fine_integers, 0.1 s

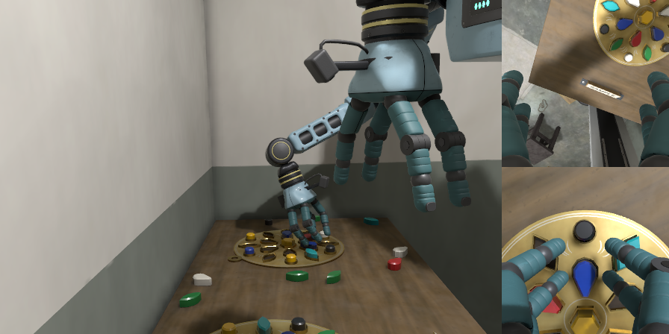R 226 -418 42, -26 33 -91, 78 63 0, 36, tips 19 -26 131, 19 26 131, -19 25 131, -19 -26 131. L 431 136 289, 0 0 -100, 0 -100 0, 112, tips 19 66 131, 19 -66 131, -19 -66 131, -19 66 131. Base. Camera 702 488 374, -33 -93 -15, -94 33 -4
22588,-41825,4208,-11821,-24681,-2623,3577,1858,-2600,13120,1857,2598,13103,-1857,2543,13079,-1857,-2578,13073,43129,13627,28937,31415,-6,-45,11170,1859,6610,13104,1857,-6611,13103,-1857,-6610,13103,-1857,6614,13101,0,0,0

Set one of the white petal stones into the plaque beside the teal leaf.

21496,-41269,6665,-10866,-25050,-2413,3597,1858,-2591,13113,1857,2609,13096,-1857,2526,13068,-1857,-2626,13082,43111,13631,28944,31412,-6,-28,11170,1858,6610,13104,1857,-6611,13103,-1857,-6610,13103,-1857,6615,13101,2,8,1
